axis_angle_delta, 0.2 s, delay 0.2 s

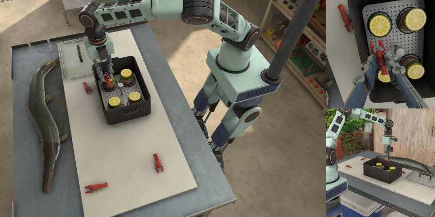R 571 -89 163, 0 1 -100, -99 -13 0, 22. Base. Camera 609 697 957, -21 -56 -81, -94 33 1

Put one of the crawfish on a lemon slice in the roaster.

position: -0.5 -6.2 -0.5; rotation: -0.05 0.01 -1.00 7.7; gripper: 2.1
base: 0.0 0.0 0.0
